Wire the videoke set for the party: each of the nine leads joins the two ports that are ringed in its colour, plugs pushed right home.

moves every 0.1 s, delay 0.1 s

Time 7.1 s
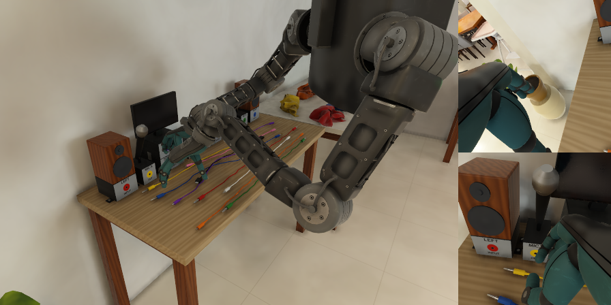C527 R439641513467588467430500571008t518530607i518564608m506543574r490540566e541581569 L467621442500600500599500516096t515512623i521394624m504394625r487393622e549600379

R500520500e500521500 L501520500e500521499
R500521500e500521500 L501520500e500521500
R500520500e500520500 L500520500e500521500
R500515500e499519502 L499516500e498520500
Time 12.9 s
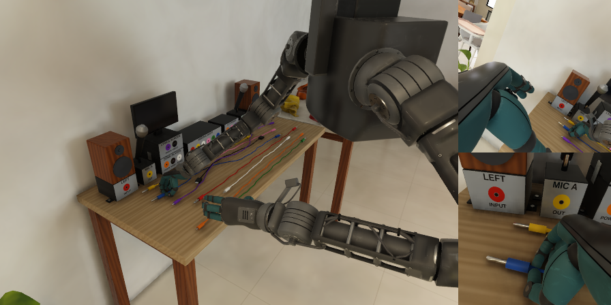C527 R432681507467588467430500571000t518536606i519553607m506544570r490540562e537606552 L500618414477544587597516518096t515512623i521394624m504394625r487393622e612589332

R501494500m500500497r500500497
R500488500m500500497r500501497
R499484500t499502499i500498499m500500497
R499483500m500501498r500501499
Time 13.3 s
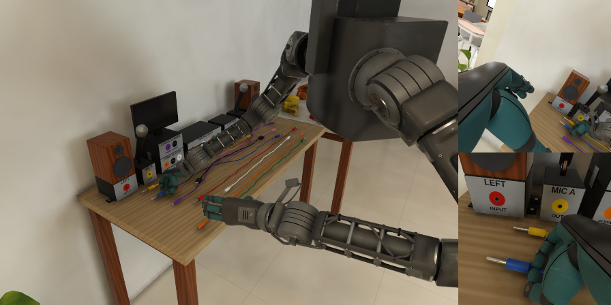C527 R432676507467588467430500571000t518536606i519553607m506544567r490541559e537605554 L500618414477544587597516518096t515512623i521394624m504394625r487393622e612589332

R500485500t500502499m500501500
R501491500m500500501r500500501
hold
hold
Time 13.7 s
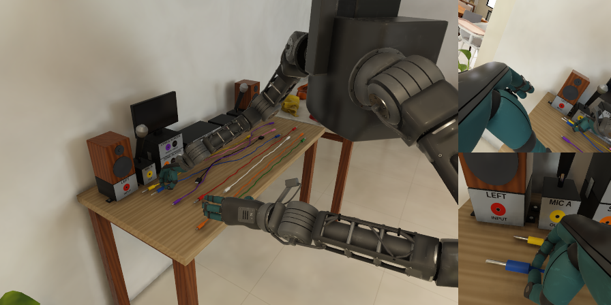C527 R432672507467588467430500571000t518536606i519553608m506544567r490541559e537604556 L500618414477544587597516518096t515512623i521394624m504394625r487393622e612589332

hold
hold
R499500500
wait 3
R500488501
R502478503e500491512
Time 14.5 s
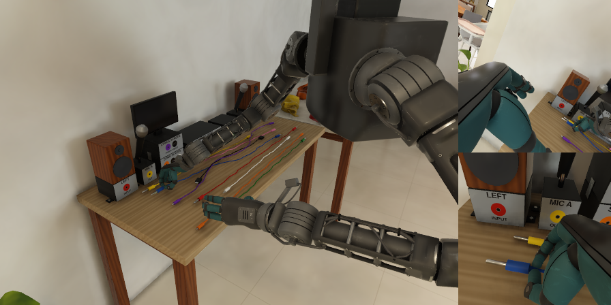C527 R432672507467588467430500571000t518536606i519553608m506544567r490541559e537603557 L500618414477544587597516518096t515512623i521394624m504394625r487393622e612589332

R508480512500504500500e505490514
R516488521500509500500e513493514
R526495532500514500500e521493517
R533498541500517500500e526491520
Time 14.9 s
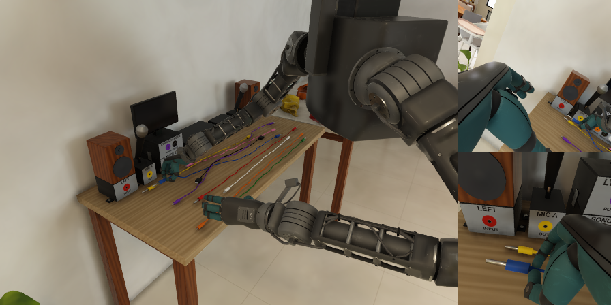C527 R437665513464588470436500577000t518536606i519553608m506544567r490541559e542600563 L500619414477544587597516518096t515512623i521394624m504394625r487393622e612589332

R536499547500519501500e528488521
R538499548500520501500t500503499i500497499e528485520
R538499548500521500500t501504498i501496498m500500499r500501499e526483519
R538498548500521500500t501505498i501495498m500501498r500501498
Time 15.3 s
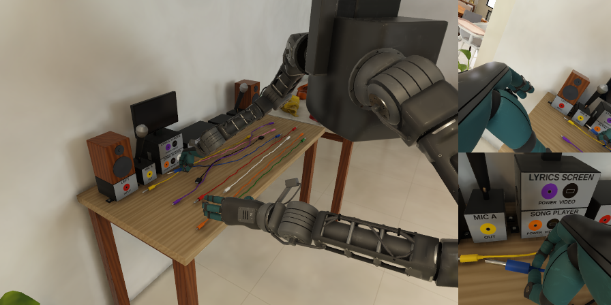C527 R452664534456588481460500592000t517536606i519553608m506544567r490541559e554593573 L500618414477544587597516518096t515512623i521394624m504394625r487393622e612589332

R537498548500520500500i501495497
R538499548500520500500t500506497i501494497m500501498r500501498
R537499548500521500500t500507497m500500498r500501498
R536499547499521500500e530490504
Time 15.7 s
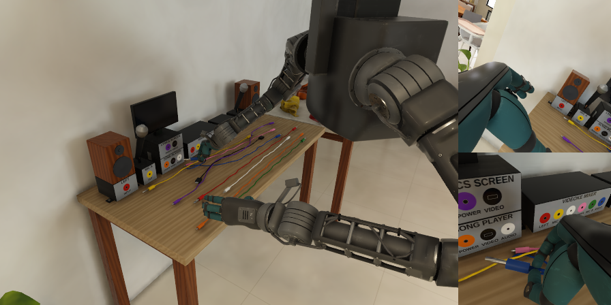C527 R467663555452587494490501599000t518536606i519552608m506545564r490543557e564585579 L500618414477544587597516518096t515512623i521394624m504394625r487393622e612589332

R536499547499520500500t501507497m500500499e540501494
R538499548500520500500t501506497i501495497e544507486
R538499548501521500500i501494497e540507484
R537498548501521500500t501507497e537510479
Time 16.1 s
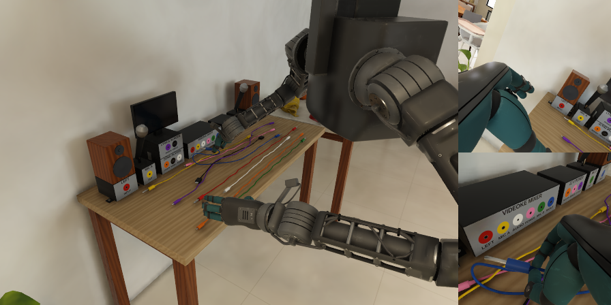C527 R483663577452587508520502598000t518536606i519552608m506545563r490543556e582586575 L500618414477544587597516518096t515512623i521394624m504394625r487393622e612589332

R536498549500520500500e533512477
R537499548500520500500e528512476
R535498546500519500500
R531499543500518500500e512508484
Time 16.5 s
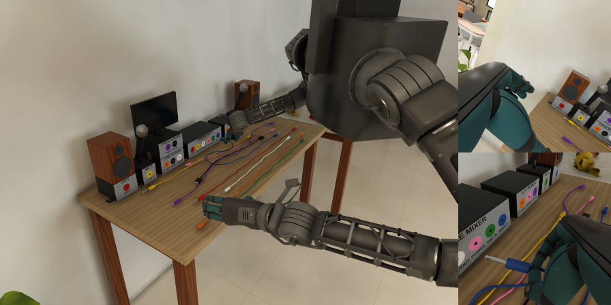C527 R499662598456587521548503588000t518536606i519552608m506545563r490543556e594590567 L500618414477544587597516518096t515512623i521394624m504394625r487393622e612589332

R522503538501516500500t501504498i501496498e503514484
R512509531501512500500m500500501r500499501e494515489
R498515523500507500500m500500502r500499502e485511498
R489519518i500497498m500499503e480509503
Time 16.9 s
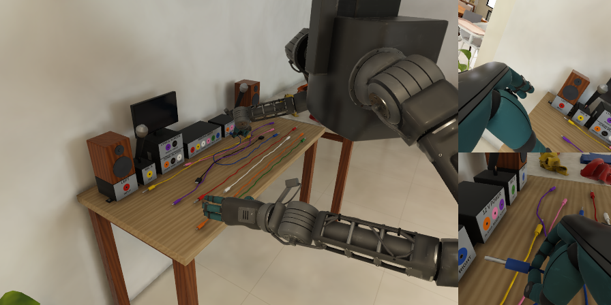C527 R507665614461587529565503576000t518536606i519552608m506545563r490543556e592595563 L500619413477544587597516518096t515512623i521394624m504394625r487393622e612589332

R486519513t500504499r500499502e480508503
R488516509e483507502
R493509505t500504498i501496497r500500501
Ri501496498
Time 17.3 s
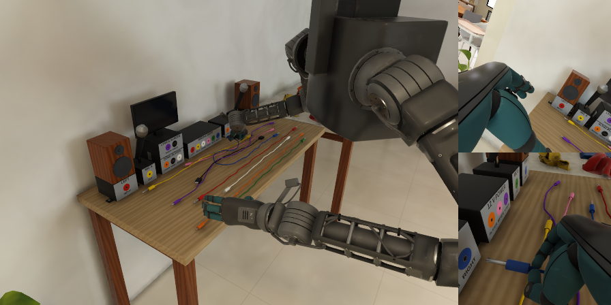C527 R501672619462588530566503575000t517536607i519553608m506544566r490541559e585598563 L500619413477544587597516518096t515512623i521394624m504394625r487393622e613589332

Rm500500501
hold
hold
hold
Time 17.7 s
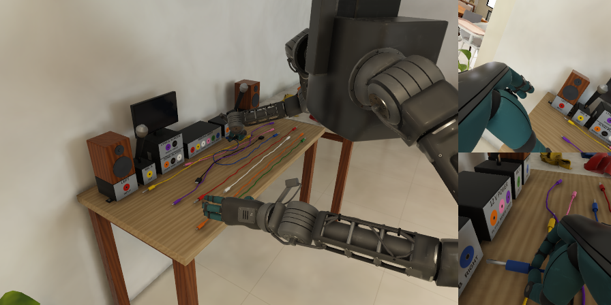C527 R501672619462588530566503575000t517536606i519553609m506544567r490542559e585598563 L500618414477544587597516518096t515512623i521394624m504394625r487393622e612589332

hold
hold
hold
hold
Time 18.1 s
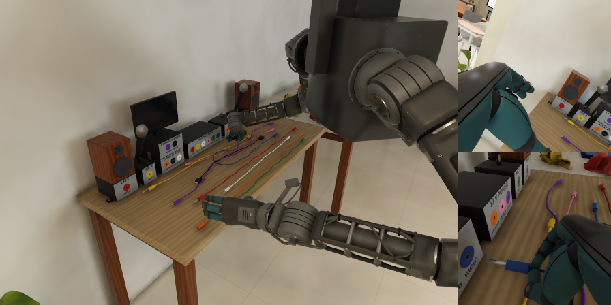C527 R501672619462588530566503575000t517536606i519553609m506544567r490542559e585598563 L500618414477544587597516518096t515512623i521394624m504394625r487393622e612589332

hold
R496500504501499501500
R491501507501499502500
R489501509501499503500
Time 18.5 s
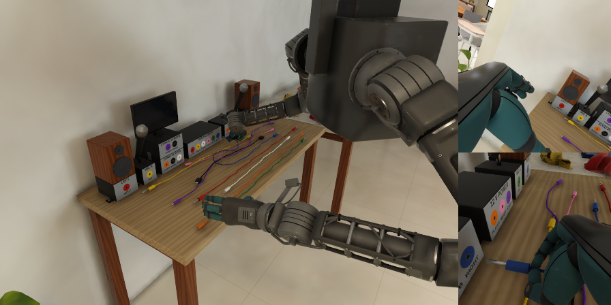C527 R500672620461587530565503576000t517536606i519553609m506544567r490542559e584598564 L500619414477544587597516518096t515512623i521394624m504394625r487393622e612589332

R489501509501499502500
R491501508501499501500
R492500506
R493500505
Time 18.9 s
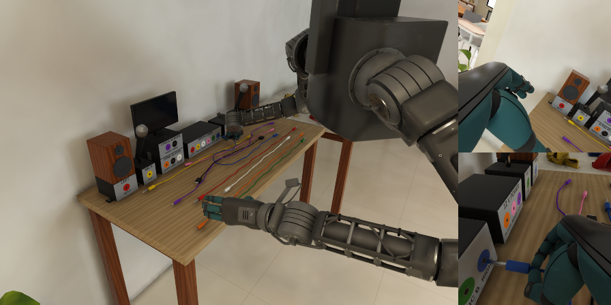C527 R495673623458586530564504577000t517536606i519553609m506544567r490542559e580599564 L500618414477544587597516518096t515512623i521394624m504394625r487393622e612589332

R494500505
R496500503
hold
hold
